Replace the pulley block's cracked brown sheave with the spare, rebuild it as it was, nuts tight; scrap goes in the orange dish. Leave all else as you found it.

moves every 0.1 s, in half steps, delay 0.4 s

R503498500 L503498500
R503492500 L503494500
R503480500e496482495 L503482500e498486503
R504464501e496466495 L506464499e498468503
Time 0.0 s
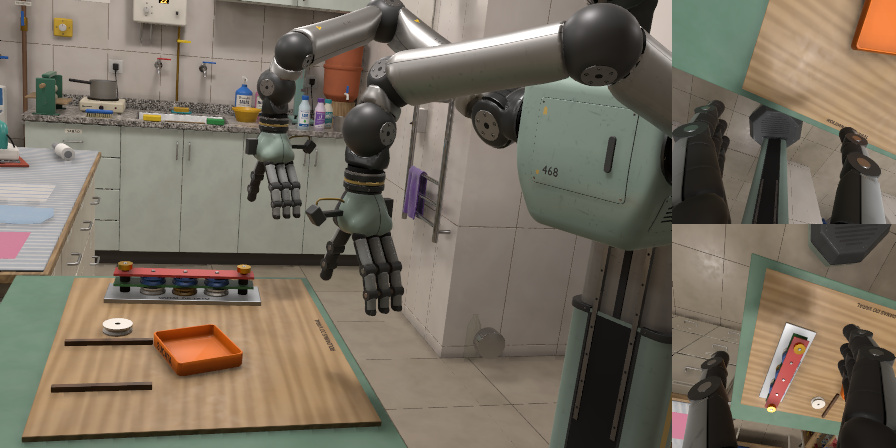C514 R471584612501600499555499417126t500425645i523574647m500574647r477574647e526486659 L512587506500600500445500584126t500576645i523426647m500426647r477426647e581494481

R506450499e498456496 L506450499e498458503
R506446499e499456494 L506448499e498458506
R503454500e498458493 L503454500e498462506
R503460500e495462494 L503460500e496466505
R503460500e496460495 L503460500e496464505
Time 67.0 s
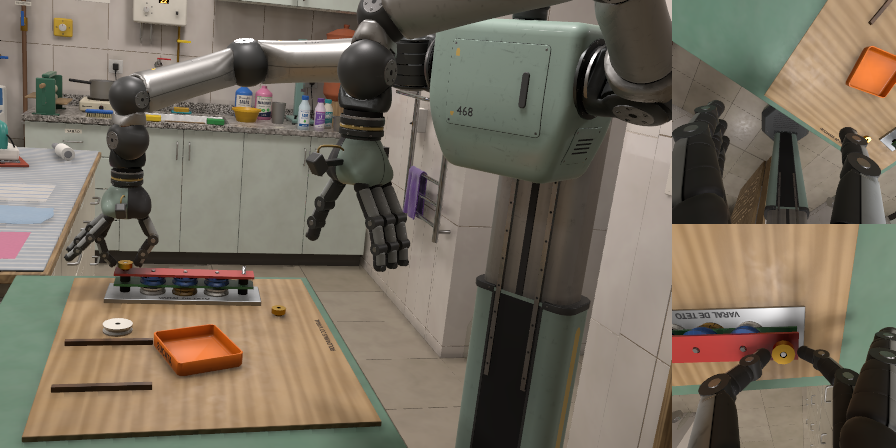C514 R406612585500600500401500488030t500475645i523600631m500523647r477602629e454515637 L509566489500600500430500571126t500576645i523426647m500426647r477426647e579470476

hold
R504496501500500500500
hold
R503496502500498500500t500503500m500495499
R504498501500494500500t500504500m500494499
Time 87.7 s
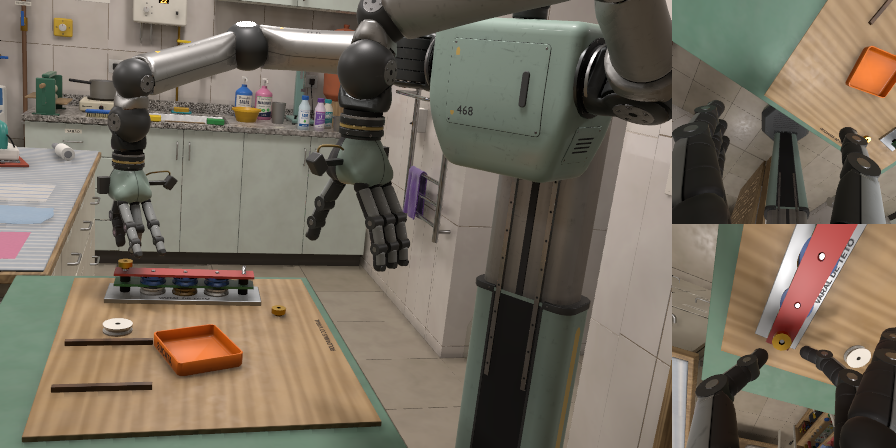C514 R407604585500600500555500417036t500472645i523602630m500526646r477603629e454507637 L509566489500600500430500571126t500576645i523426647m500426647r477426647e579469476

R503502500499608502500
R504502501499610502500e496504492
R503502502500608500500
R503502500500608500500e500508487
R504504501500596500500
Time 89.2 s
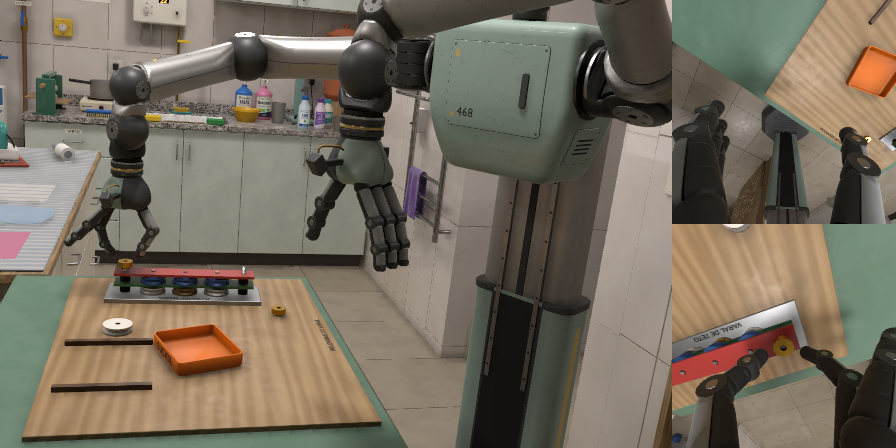C514 R406607585500600500400500507036t500472645i523602630m500526646r477603629e454512637 L509566489500600500430500571126t500576645i523426647m500426647r477426647e579470477

R503504500t500504500m500495500
R504500501t500504500m500495500
R504498501t500500501m500499500
Rt500503499i500499501m500493498r500499501
Rt500507497i500496503m500487495r500496504
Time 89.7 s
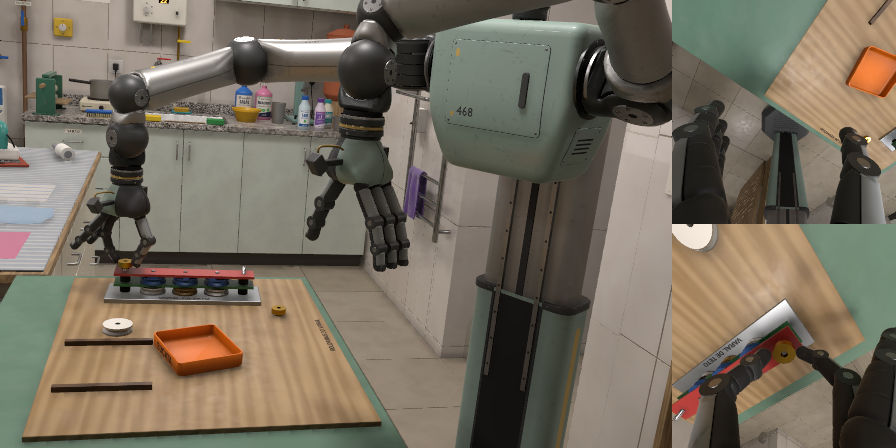C514 R406611586501600500407501537028t500476645i523602630m500521646r477603629e454514636 L509566489500600500430500571126t500576645i523426647m500426647r477426647e579470476

R504498501500494500500t500510496i500493506m500483493r500492506
R504496501500476500500m500484494r500492506
R504496501502456501500t500510497i500494505m500484494r500494505
R503496500499430502500t500507498i500494505m500487496r500493504
R504496498500402500500t500504499i500494505m500493498r500493504
R504496498500388500500i500496503m500492498r500494504e497482485
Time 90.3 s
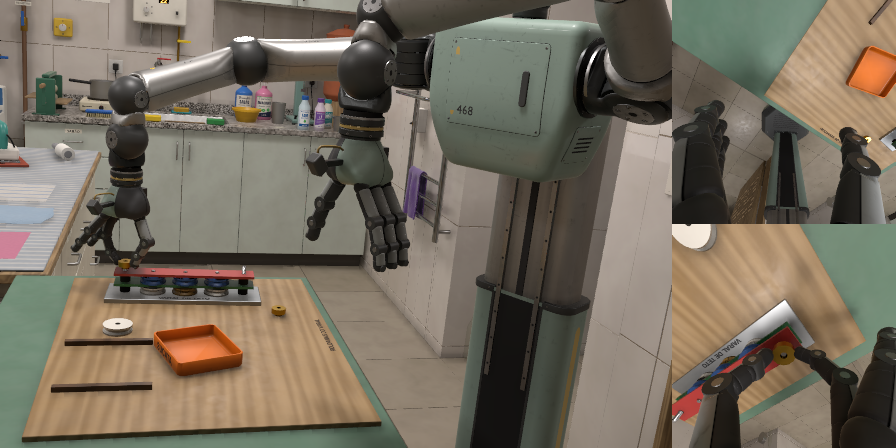C514 R406612586501600500406501535022t500479644i523599632m500519646r477599632e454514636 L509567489500600500430500571126t500576645i523426647m500426647r477426647e579469476

R504496498500384500500t500506499m500490497r500493504
R503496500500384500500t500507498i500499501m500488496r500493504
R504498501500384500500t500509497m500487495
R504496501500386500500t500510497m500486495r500495503
R504496501502386501500m500485494r500495502e497482485
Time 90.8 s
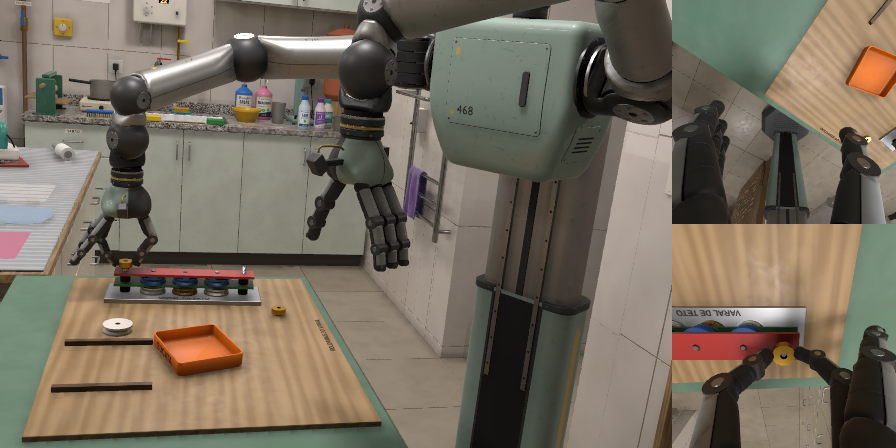C514 R406612585500600500407500464022t500479644i523591639m500518646r477588640e454511636 L509566489500600500430500571126t500576645i523426647m500426647r477426647e579470476

R504496498502386501500
R506496499500386500500i500499500
R506498499500386500500
R504498501500384500500i500499501
R504496501500384500500i500495503e502504491
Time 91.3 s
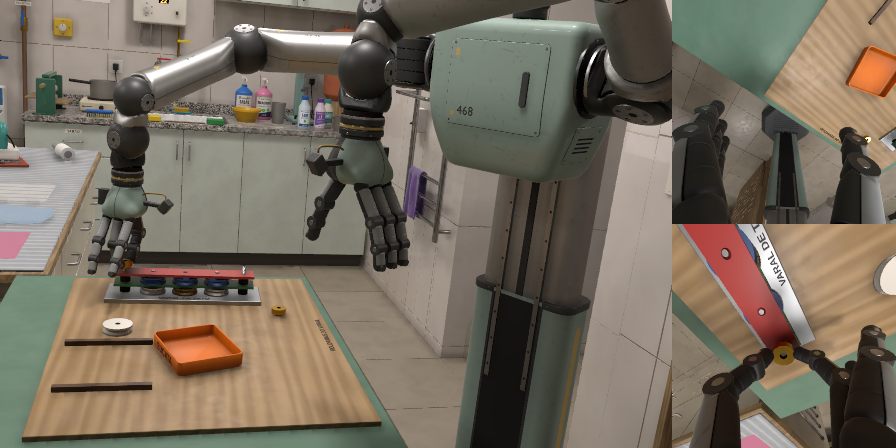C514 R407612585500600500488500401021t500479645i523589640m500518646r477580644e453507635 L509566489500600500430500571126t500576645i523426647m500426647r477426647e579469476

R504496501500386500500
R504498501502386501500t500511496i500498501m500486495e498502493
R506496499502384501500i500499500
R506496499501386498500e497508490
R504496501501386498500t500510496i500498501
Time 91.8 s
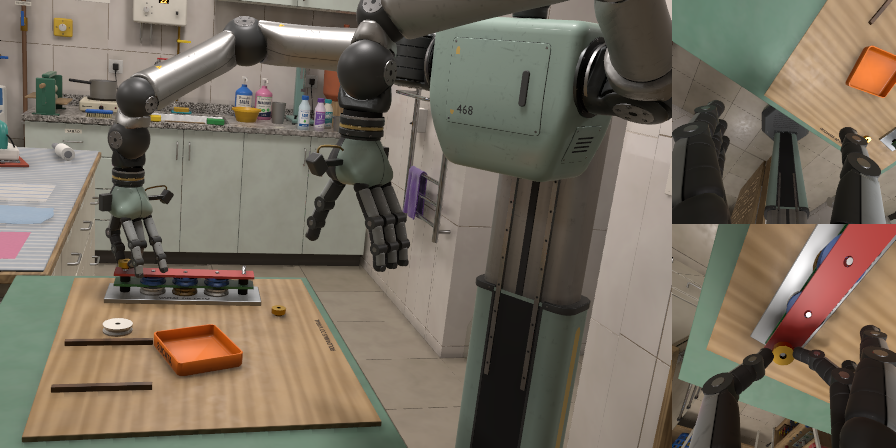C514 R407611585500600500582500442021t500479645i523588641m500517646r477577645e453504634 L509567489500600500430500571126t500576645i523426647m500426647r477426647e579469476

R504498501500384500500i500496502e500506493
R506496499500384500500
R504498501500384500500e498504493
R504496501500386500500e500506493
R504496501500386500500
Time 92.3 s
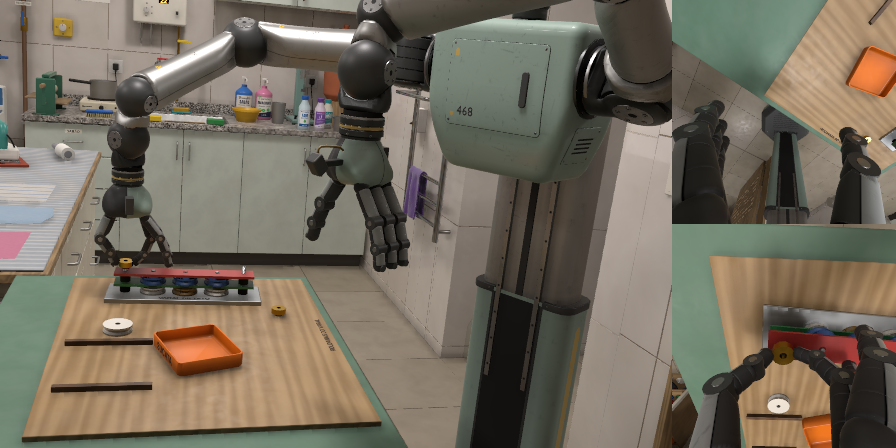C514 R407611586500600500590500544021t500479645i523584643m500517646r477577645e453504634 L509567489500600500430500571126t500576645i523426647m500426647r477426647e579470476

R504494501500384500500e501500488
R504494501502386501500
R504494501500388500500
R504492501500420500500
R503494500500466500500
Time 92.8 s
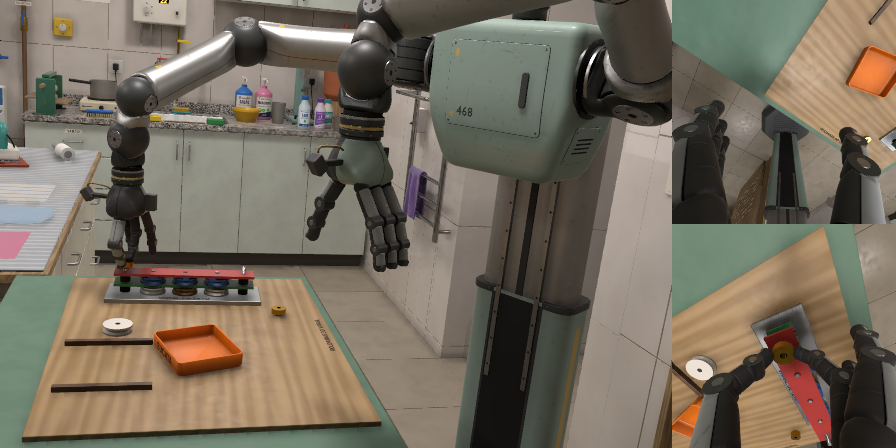C514 R406611586500600500503500600021t500479644i523580644m500518646r477577645e453504634 L509567489500600500430500571126t500576645i523426647m500426647r477426647e579470476

Rt500509497i500498500
R504498501t500506499m500491497
Rt500503499i500499500m500494498r500502499
R504492501i500503499r500504499
R504486501t500504499i500504498r500505498
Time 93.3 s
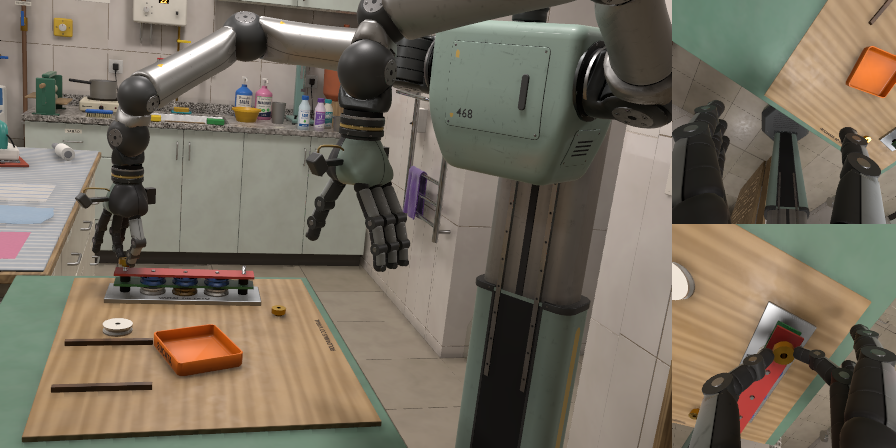C514 R406611586500600500431500572021t500479644i523580644m500518646r477577645e453502633 L509566489500600500430500571126t500576645i523426647m500426647r477426647e579470477

R504480501i500504498r500504498
R506474499
R523468487500514500500i500502499m500493498r500502499
R545468471500536500500t500506498m500491497r500501500
R570476455502560501500t500507498i500498501m500489497r500498501
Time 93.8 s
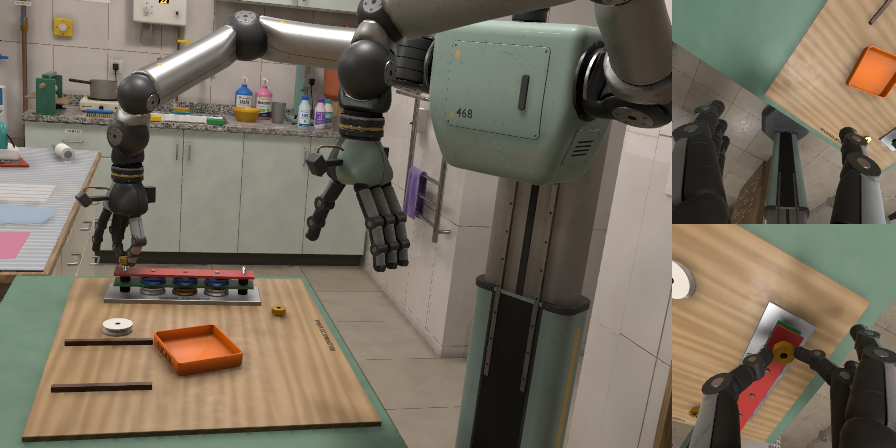C514 R406610586500600500431500573022t500479644i523581644m500519646r477581644e454501634 L509567489500600500430500571126t500576645i523426647m500426647r477426647e579470477

R589488442500576500500t500508497i500497502m500488496r500496502
R599498437500582500500t500509497i500496502m500486495
R600502435500586500500t500510496m500485494r500496502
R597502436500586500500t500510497i500497501
R597500439500586500500m500484494
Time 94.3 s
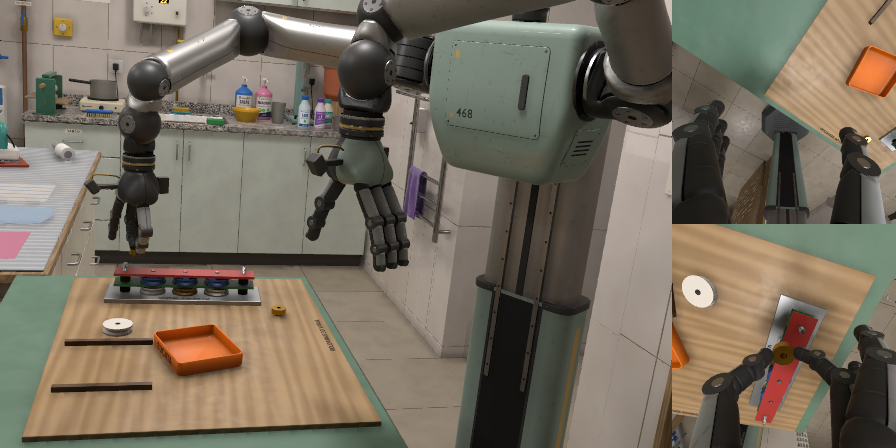C514 R415603580500600500452500588022t500479645i523583642m500518646r477584643e454499636 L509566489500600500430500571126t500576645i523426647m500426647r477426647e579470477

R599500437498586499500t500510497
R597500436498586499500
R597500436500586500500e499504432
R600502435500588500500e505496421
R597508436499588502500e509506419
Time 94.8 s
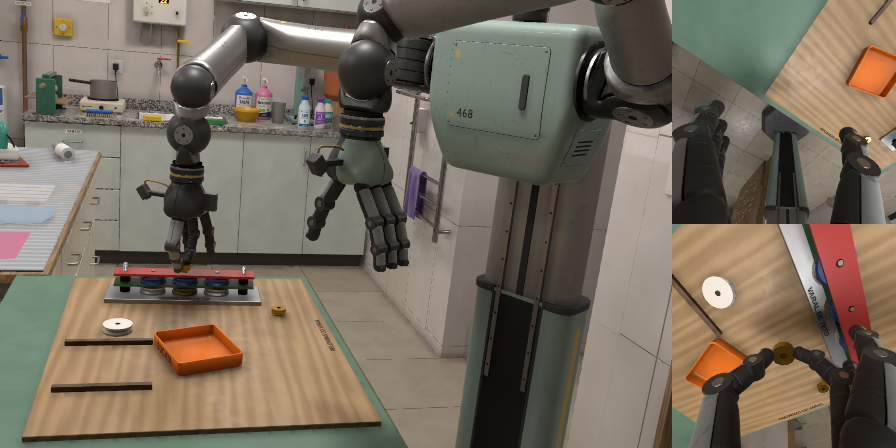C514 R441603563500600500528500596021t500479644i523578645m500518646r477578645e453503630 L509567489500600500430500571126t500576645i523426647m500426647r477426647e579470477

R593520441500586500500e512510416
R576544450500586500500e517520422 Le496504502
R555574464499586502500e517548438
R532582482497576500500e514562463
R516572492497562500500e511556479
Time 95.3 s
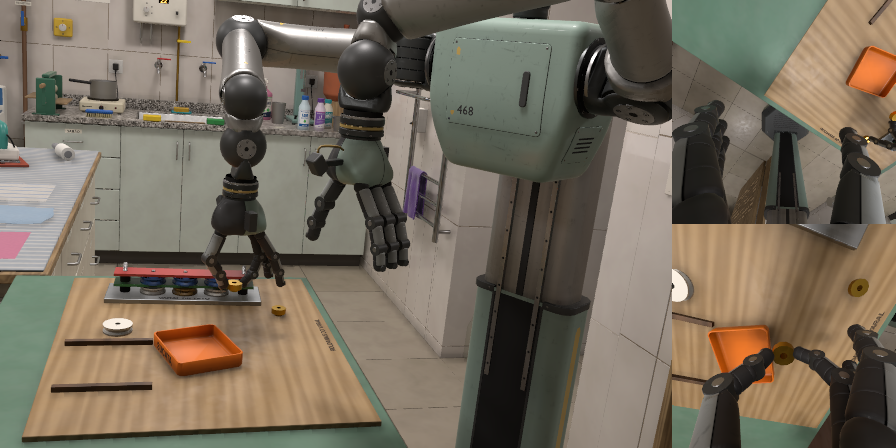C514 R467605546500600500589500546021t500479644i523578645m500518646r477578645e454505613 L509567489500600500430500571126t500576645i523426647m500426647r477426647e579469477

R504548501500538500500e507538490
R502524501498516499500e504516495
R502508501m500485495e501506498
Rt500506498m500490497r500499500
Rm500491497
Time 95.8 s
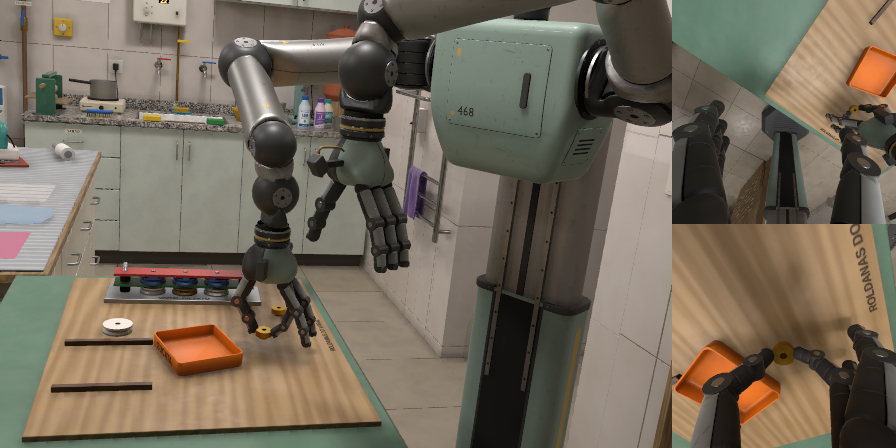C514 R480622537500600500597500476021t500479644i523578645m500518646r477578645e458516599 L509567489500600500430500571126t500576645i523426647m500426647r477426647e579470477

Rt500507498m500489496
hold
Rt500503499m500495499
Rt500500499m500501500
R502498501t500499500
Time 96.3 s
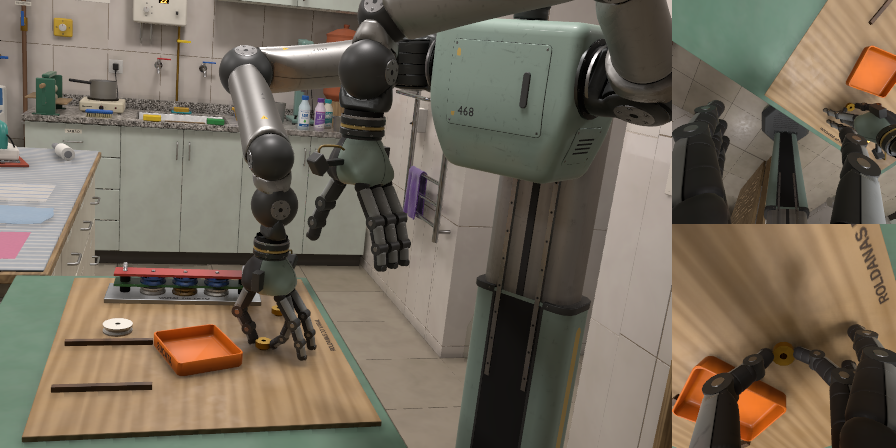C514 R480626537500600500595500469021t500479644i523578645m500518646r477577645e458518599 L509566489500600500430500571126t500576645i523426647m500426647r477426647e579470477

Rm500501500
R503496500t500499500m500501500
Rt500498500m500502500
R503490500t500494500i500505498m500507500r500505498
R502480501t500494500i500514492r500513493
R502480501t500496500i500517491m500505500r500514492
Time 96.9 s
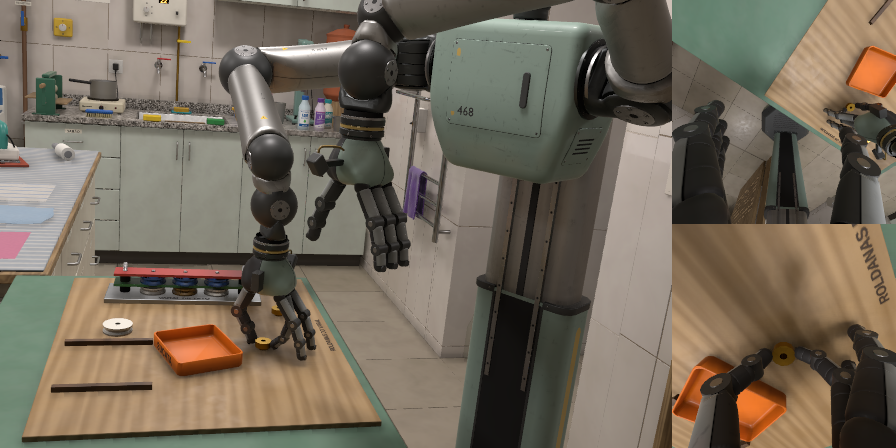C514 R480626537500600500595499470024t500477644i523578645m500520646r477577645e458518599 L509567489500600500430500571126t500576645i523426647m500426647r477426647e579470477

Ri500516490r500514492
Ri500512491r500512492
Rr500510492
Ri500504496r500507494
Rt500496502i500502498m500504501r500503498
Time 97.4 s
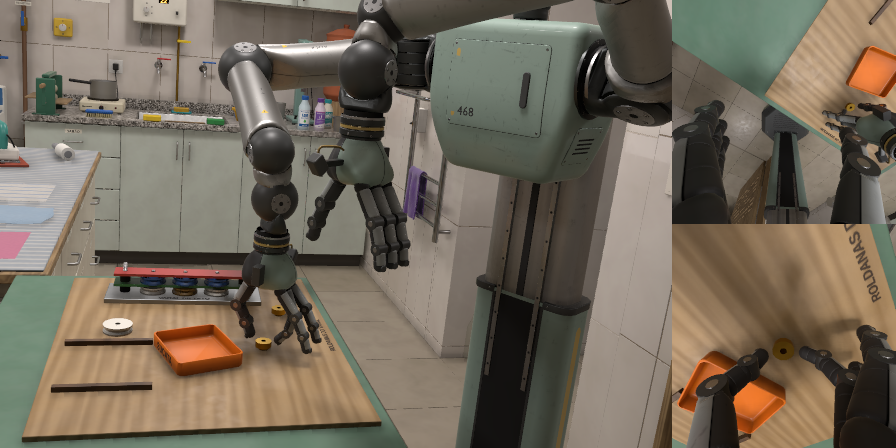C514 R480623537500600500595499470036t500472645i523589639m500526647r477587640e458516599 L509566489500600500430500571126t500576645i523426647m500426647r477426647e579470477

Rt500483505i500495503m500517504r500493505
Rt500469504i500489507m500531503r500481512
Rt500458499i500483509m500536500r500476514
Rt500467497i500489505m500532496r500481510
Rt500478496m500521496
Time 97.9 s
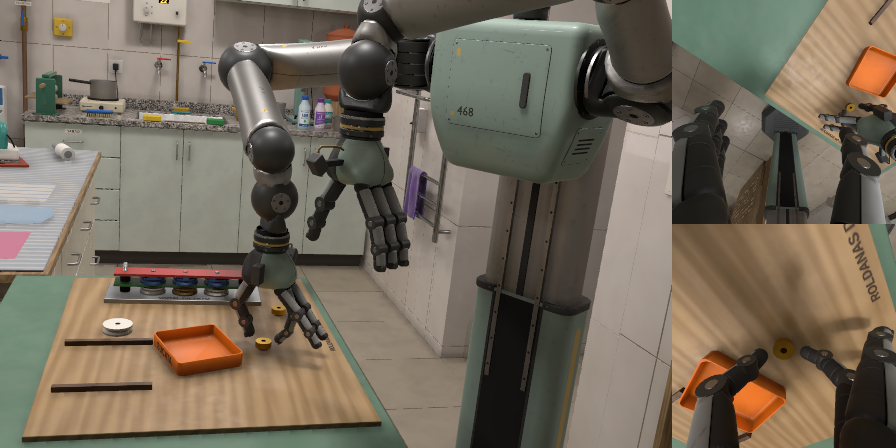C514 R480623537500600500595500470038t500471645i523596635m500527647r477601630e458516599 L509567489500600500430500571126t500576645i523426647m500426647r477426647e579470477

Rt500488497
Rt500494498i500504497
Rt500497499i500500498m500499500r500497501
R502484504500508503500t500503499i500497498m500495500r500494501
R501462506500518503500t500507499i500493498m500492500r500491500
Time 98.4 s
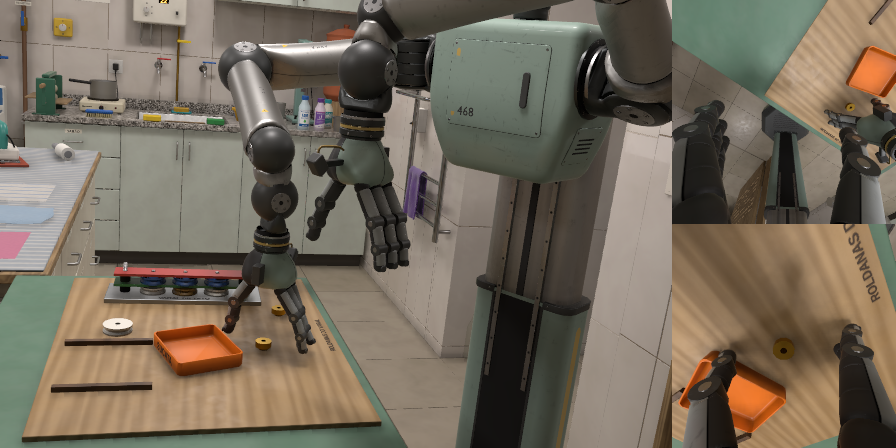C514 R480623537500600500595500470121t500430647i523574648m500569648r477576645e458516599 L509567489500600500430500571126t500576645i523426647m500426647r477426647e579470477

R490442520500526500500t500510500i500492498m500490500r500490500
R474432541498534499500t500510500i500491499m500490500r500490500e483458552
R457446566498540499500t500509500i500491500m500489500r500490500e481452571
R446472580500540500500t500508500i500490500m500489500r500489500e485470582
R440490588501538498500t500506500i500489500m500489500r500489500e489490590
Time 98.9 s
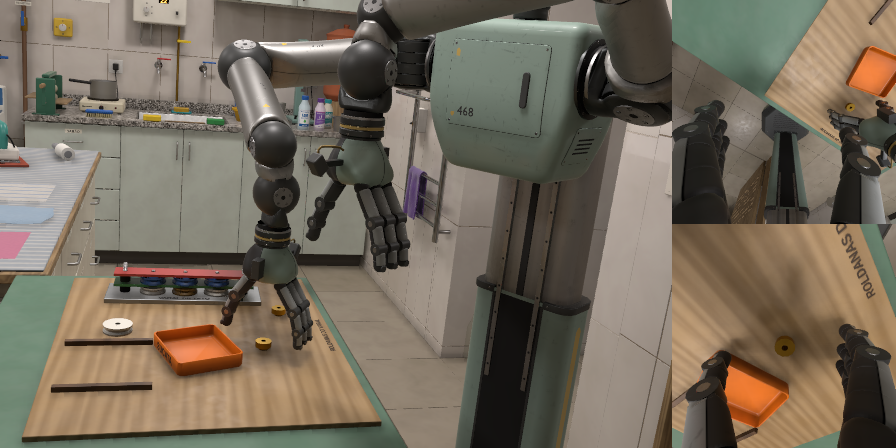C514 R480619537499600500593501464122t500429645i523569648m500568647r477569647e457515600 L509567489500600500430500571126t500576645i523426647m500426647r477426647e579470477

R439498589501538498500t500506500i500489500m500489500r500488500e494502594
R442498586500538500500t500507500i500489500m500489500r500488500e501502591
R440498588500540500500t500508499i500489500m500489500r500488500e505500589
R440498588500540500500t500508499i500489500m500490500r500489500e508500584
R442498586500538500500t500509500i500496500m500495500r500495500e513502578
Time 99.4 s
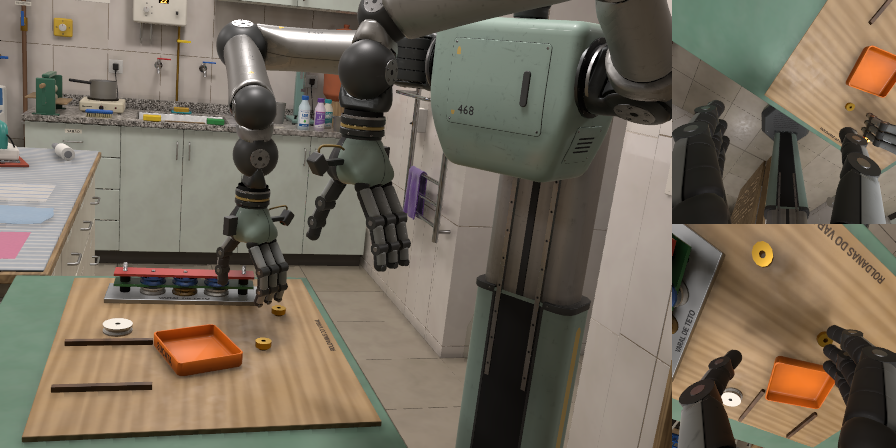C514 R467608555500600500575500434093t500441646i523555647m500552647r477553647e453506621 L509567489500600500430500571126t500576645i523426647m500426647r477426647e579470477

R442500582502538501500t500510500i500495500m500496500r500496500e517504566
R447506575502540501500t500510500i500496500e516504555
R461512558500534500500t500501500i500499500m500499500r500499500
R476518537500526500500t500502499i500496499m500497499r500497499
R488514519502518501500t500501500i500499500m500499500r500499500
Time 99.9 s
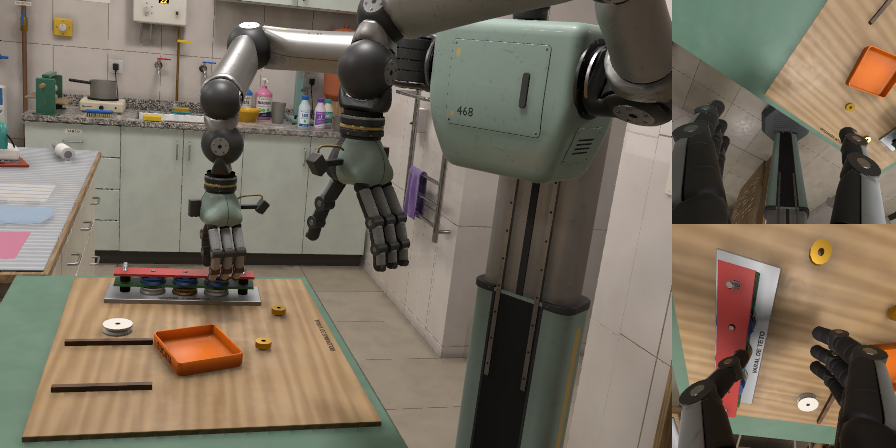C514 R450608578500600500546499411070t500450645i523540647m500538647r477538647e455507646 L509566489500600500430500571126t500576645i523426647m500426647r477426647e579470477

R498504506t500505500
Rt500505500
Rt500503500i500498500m500499500r500499500
Rt500501500i500499500r500499500
R503506500499500502500t500503500i500496500m500496500r500496500
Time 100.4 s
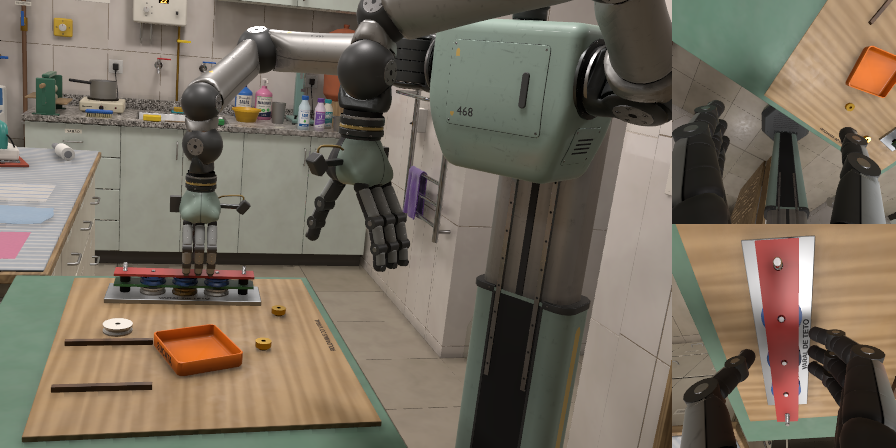C514 R440612592500600500520500402060t500457645i523536647m500535646r477535646e458508656 L509566489500600500430500571126t500576645i523426647m500426647r477426647e579470477

R501518498t500505500i500495500m500495500r500495500
R501520498i500495500m500495500r500495500
R502512497t500505500i500494500m500495500r500495500
Rt500505500i500494500m500495500r500495500
R504500501t500505500i500494500m500494500r500495500
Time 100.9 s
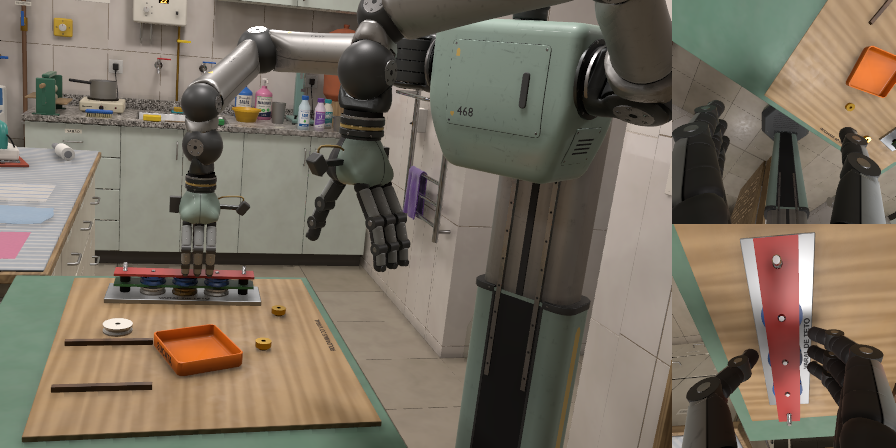C514 R440613592500600500519500402056t500461645i523535647m500535647r477535647e459508656 L509566489500600500430500571126t500576645i523426647m500426647r477426647e579470477

Rt500505500i500494500m500495500r500495500
Rt500506500i500494500m500495500r500499500
Rt500506500i500494500m500494500
Rt500502499i500498499m500499499r500498499
R502492501t500506498i500496498m500497499r500495499
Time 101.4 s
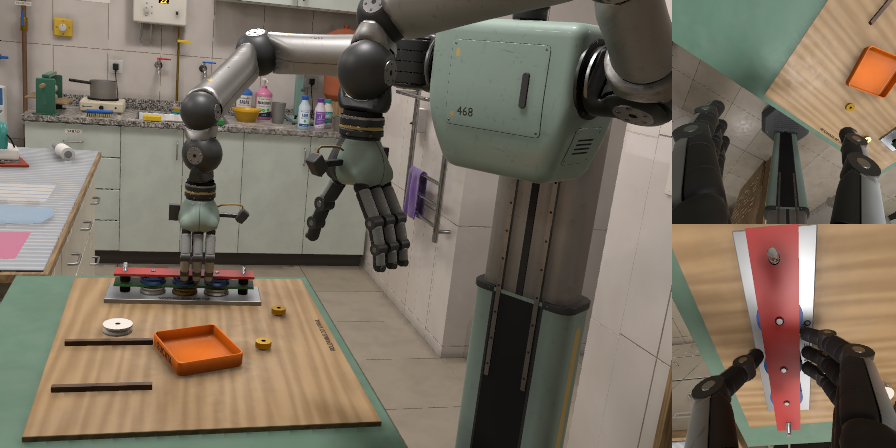C514 R440616592500600500519500402042t500467645i523527647m500527647r477528647e458510655 L509567489500600500430500571126t500576645i523426647m500426647r477426647e579470477

R500486500t500510497i500494498m500495498r500493499
R500478500t500512497i500493498m500494498r500494499
R503472500t500511497m500493498
R503468500i500492498
R503470500500500500500
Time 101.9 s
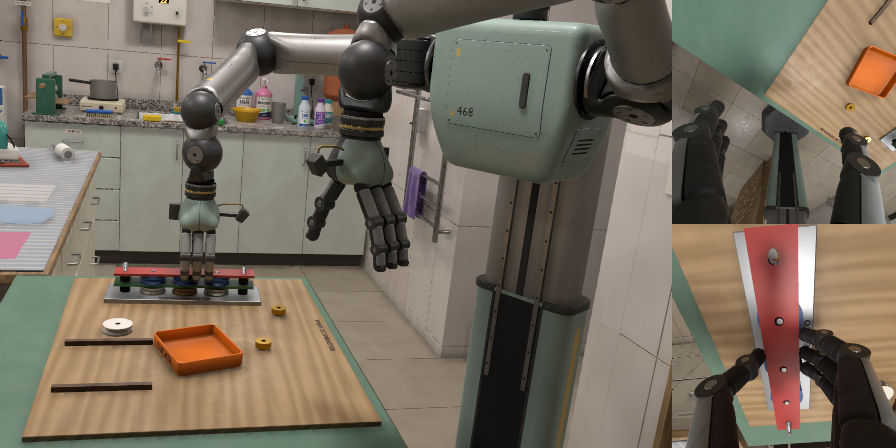C514 R439615592500600500519500402037t500470645i523525647m500525647r477525646e458509655 L509567489500600500430500571126t500576645i523426647m500426647r477426647e579470477

R503478500
hold
hold
hold
hold
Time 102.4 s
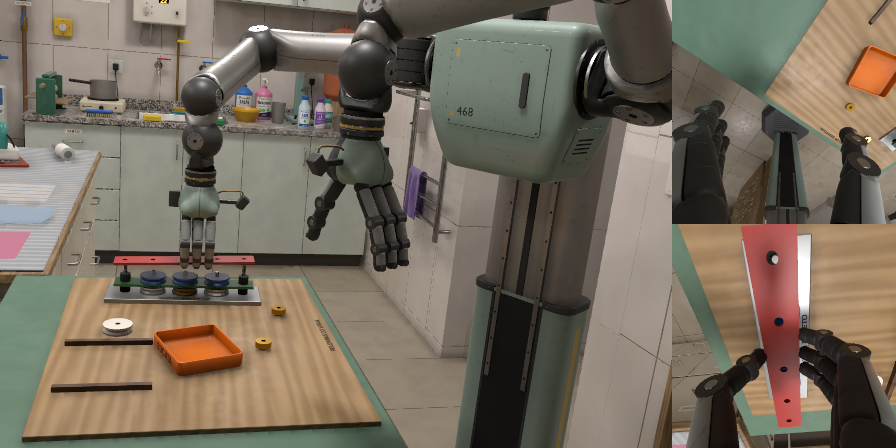C514 R439609592500600500519500402035t500471645i523524647m500524647r477524646e459508657 L509566489500600500430500571126t500576645i523426647m500426647r477426647e579470477

R521488489500484500500
R542480474500464500500
R565482454500448500500
R586490440502438501500e480490447
R597498436502434501500e481490430
R598500434500434500500
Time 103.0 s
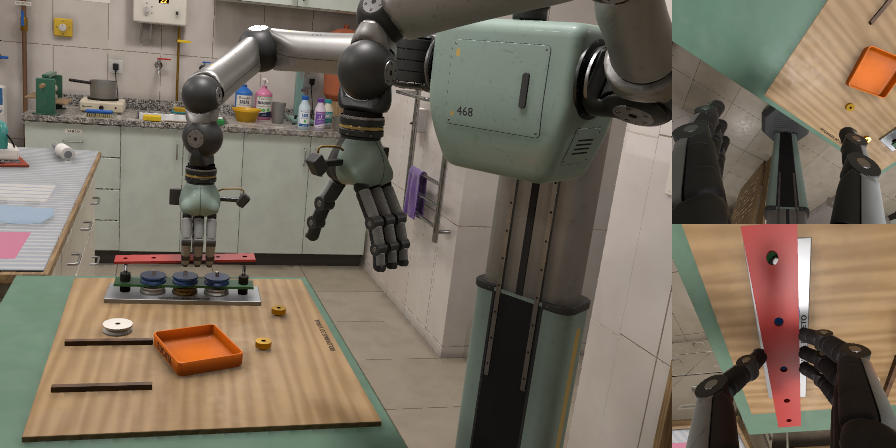C514 R441608591500600500524500403035t500471645i523524647m500524647r477524646e459507657 L509567489500600500430500571126t500576645i523426647m500426647r477426647e579470477

R597506436501434498500
R593512438501434498500
R581538446500434500500
R564562456500436500500e498528418
R539570475500446500500e501532443
